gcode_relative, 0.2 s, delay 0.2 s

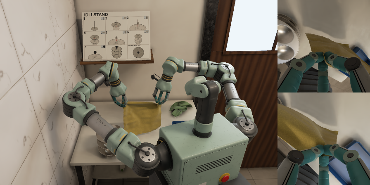R 509 -49 245, 11 23 -97, -5 -97 -24, 0, tips 0 -6 147, 6 2 146, -10 6 148. L 532 160 260, 7 -25 -97, 82 -53 20, 0, tips 0 8 148, 5 -4 149, -5 -5 148. Base. Camera -492 425 959, 81 -28 -51, -34 -94 -2

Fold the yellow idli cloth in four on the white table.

T1 G91 G1 X32.8 Y-2.4 Z-10.9 A0.1 B-1.1 C0.0 S5.4
T2 G91 G1 X34.6 Y-2.7 Z-11.6 A-0.3 B-1.3 C0.5 S13.0
